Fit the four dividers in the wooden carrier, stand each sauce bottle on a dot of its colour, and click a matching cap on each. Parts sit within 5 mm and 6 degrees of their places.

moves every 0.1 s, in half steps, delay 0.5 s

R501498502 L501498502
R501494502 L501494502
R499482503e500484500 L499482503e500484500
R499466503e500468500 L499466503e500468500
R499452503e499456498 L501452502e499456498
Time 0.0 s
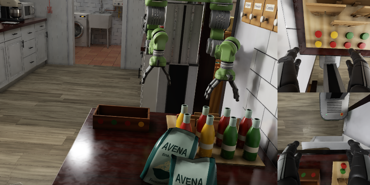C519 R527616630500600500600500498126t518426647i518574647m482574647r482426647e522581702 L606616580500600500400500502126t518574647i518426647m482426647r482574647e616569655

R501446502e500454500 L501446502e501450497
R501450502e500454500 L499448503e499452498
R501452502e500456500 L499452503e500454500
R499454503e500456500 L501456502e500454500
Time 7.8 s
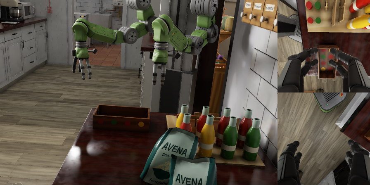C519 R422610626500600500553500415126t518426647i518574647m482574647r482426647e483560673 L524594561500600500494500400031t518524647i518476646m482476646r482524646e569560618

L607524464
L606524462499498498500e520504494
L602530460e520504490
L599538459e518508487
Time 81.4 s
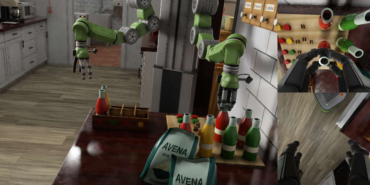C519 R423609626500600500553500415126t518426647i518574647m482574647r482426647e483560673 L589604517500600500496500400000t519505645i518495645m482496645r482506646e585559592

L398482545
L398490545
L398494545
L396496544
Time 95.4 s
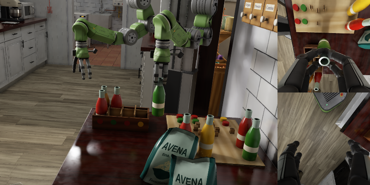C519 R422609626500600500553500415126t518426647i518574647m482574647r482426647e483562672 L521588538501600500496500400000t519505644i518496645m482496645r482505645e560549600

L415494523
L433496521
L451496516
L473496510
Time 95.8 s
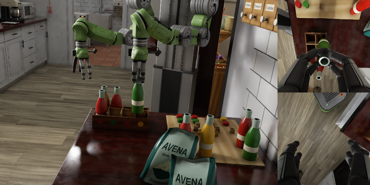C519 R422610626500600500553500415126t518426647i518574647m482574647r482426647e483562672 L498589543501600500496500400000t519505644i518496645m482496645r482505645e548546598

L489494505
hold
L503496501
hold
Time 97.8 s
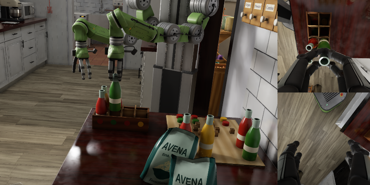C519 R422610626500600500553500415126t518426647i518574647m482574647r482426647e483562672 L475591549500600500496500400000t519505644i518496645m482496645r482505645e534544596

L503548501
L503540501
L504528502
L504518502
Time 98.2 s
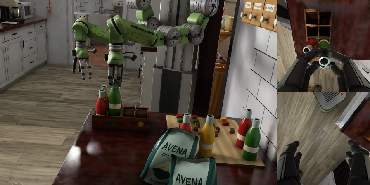C519 R422610626500600500553500415126t518426647i518574647m482574647r482426647e483562672 L475598549500600500496500400000t519505644i518496644m482496645r482505645e535548597

L504508502
hold
hold
hold
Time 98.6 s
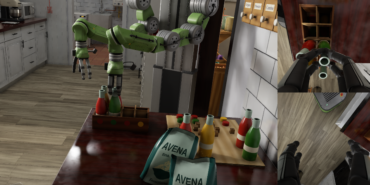C519 R422610626500600500553500415126t518426647i518574647m482574647r482426647e483562672 L475608549500600500496500400000t519505644i518496645m482496645r482505645e535553597

L503506501t499473481i500540468m500540467r500459466
L503508501t499482488i500529480m500529479r500469479
L504508502t499501498i500504496m500504495r500494495
Lt500515502i500485501m500485501r500514501
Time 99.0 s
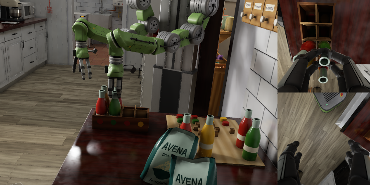C519 R422609627500600500553500415126t518426647i518574647m482574647r482426647e483562672 L475610549500600499496499400000t519505644i518496644m482496645r482505645e535555598

L504496502t500515503i500482503m500483502r500517502
L503476501t500513503i500482504r500516503
L503450501
L507436503t500502500i500497500r500503500
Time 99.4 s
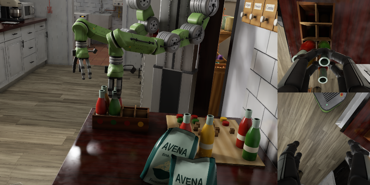C519 R422610626500600500553500415126t518426647i518574647m482574647r482426647e483562672 L475611549500600499496499400000t519505644i518496644m482496645r482505645e535555597

L516440499500498500500
L530454491500494500500
L554476480502490499500
L575490472502486499500
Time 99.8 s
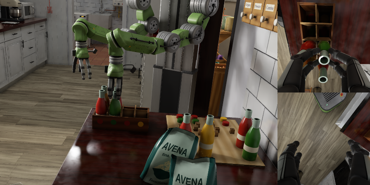C519 R422610626500600500553500415126t518426647i518574647m482574647r482426647e483562672 L475609549500600499496499400024t519520647i518481646m482481646r482519646e535554597

L591500464500482500500
L599502462500482500500
L603502461502480499500
L603500461502480499500e550504493
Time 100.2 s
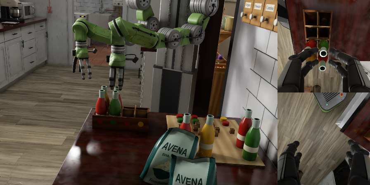C519 R422610627500600500553500415126t518426647i518574647m482574647r482426647e483562672 L478598548500600499498499400028t519522647i518478647m482478646r482522646e537550597

Re499500498 L603500461499480498500e548500494
L603500461499480498500
L603502461500480500500
L600502461500480500500
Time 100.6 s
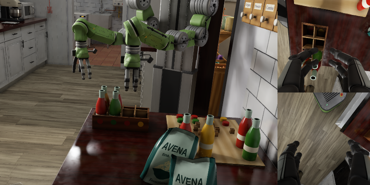C519 R422610626500600500553500415126t518426647i518574647m482574647r482426647e483562672 L495597540499600499510499400028t519522647i518478646m482478646r482522646e547553596

L600502461501480497500
L602500460501480497500
L602500460500480500500
L601500462500480500500
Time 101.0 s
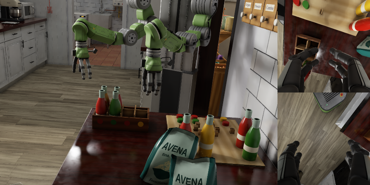C519 R422610626500600500553500415126t518426647i518574647m482574647r482426647e483562672 L517597532499600499524500403028t519522647i518478646m482478646r482522646e557554595

L601500462499480498500
L601502462499480498500
L603500461499480498500
L601500462499480498500
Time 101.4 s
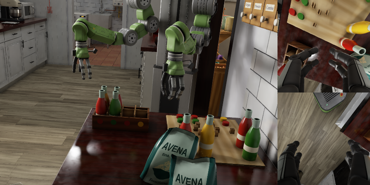C519 R422609626500600500553500415126t518426647i518574647m482574647r482426647e483562672 L538598523500600500539500408028t519522647i518478646m482478646r482522646e566554593

L600502461499480498500
L600502461500480500500
L601504462497480499500
L600506463497480499500
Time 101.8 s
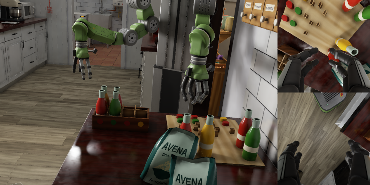C519 R422609626500600500553500415126t518426647i518574647m482574647r482426647e483562672 L560598514499600500552500414028t519522647i518478646m482478646r482522646e574554588

L600508463499480498500
L597510463499480498500
L584510468499482498500
L568508474497486499500
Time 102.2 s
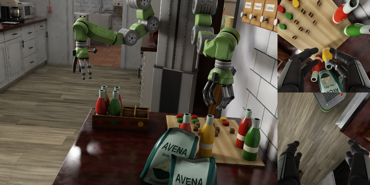C519 R422609626500600500553500415126t518426647i518574647m482574647r482426647e483562672 L579599506500600500562501422028t519522647i518478646m482478646r482522646e582552581

L549504481497490499500
L531502490
L513498499499498498500
hold
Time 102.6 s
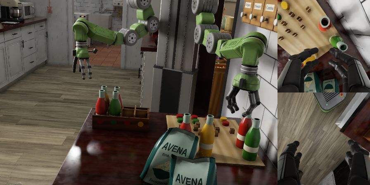C519 R422609626500600500553500415126t518426647i518574647m482574647r482426647e483562672 L602601497500600500575501433028t519522647i518478646m482478646r482522646e592548572

hold
hold
hold
hold
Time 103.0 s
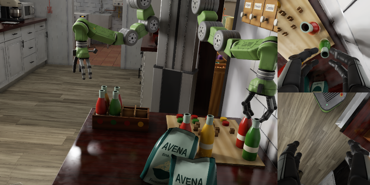C519 R423609626500600500553500415126t518426647i518574647m482574647r482426647e483562672 L613603492499600500579501439028t519522647i518478646m482478646r482522646e598544567

L498498501
L497498502
hold
hold
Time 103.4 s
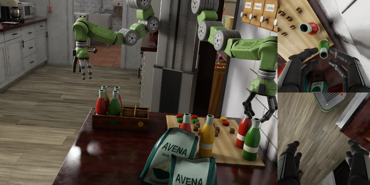C519 R422609626500600500553500415126t518426647i518574647m482574647r482426647e483562672 L614603492500600500580500440028t519522647i518478646m482478646r482522646e598544567

L498496504
hold
L499502503t500495500i500505500m500504500r500495500
L499508503
L499516503t500495500i500505500m500505500
L499524503t500495500i500505500m500505500r500495500
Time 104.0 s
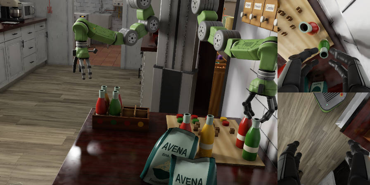C519 R422609626500600500553500415126t518426647i518574647m482574647r482426647e483562672 L614603492500600500580500440028t519522647i518478646m482478646r482522646e598545567

L499526503t500495500i500505500m500504500r500495500
L499522503t500495500i500505500m500505500r500495500
L499512503t500495500i500505500m500505500r500495500
L499504503t500495500i500505500m500505500r500495500
Lt500501500i500505500m500505500r500495500
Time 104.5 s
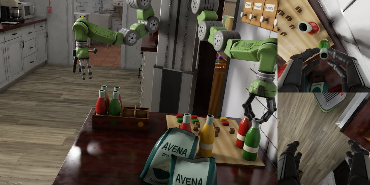C519 R422609626500600500553500415126t518426647i518574647m482574647r482426647e483562672 L614605492500600500580500440019t519518647i518482647m482482646r482518646e598545567

Lt500502500i500505500m500505500r500495500
Li500506500m500505500r500495500
Lt500494498i500506497m500505497r500494497
Lt500484493i500519489m500518490r500481490
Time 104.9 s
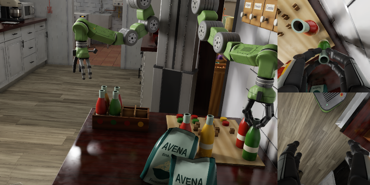C519 R422609626500600500553500415126t518426647i518574647m482574647r482426647e483562672 L614610491500600500580500440007t519512647i518488647m482488647r482512647e598547567

Lt500482492i500522487m500522487r500477487
Lt500481490i500525485m500526485r500474484
Lt500479488i500528481m500529481r500470480
Lt499478487i500531479m500531479r500468478
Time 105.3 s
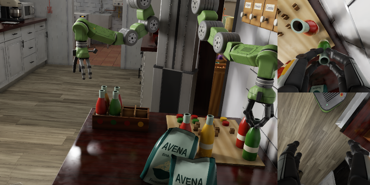C519 R422609626500600500553500415126t518426647i518574647m482574647r482426647e483562672 L614610491500600500580500440003t519512647i518492647m482493647r482507647e598547567

hold
hold
L498494504
hold
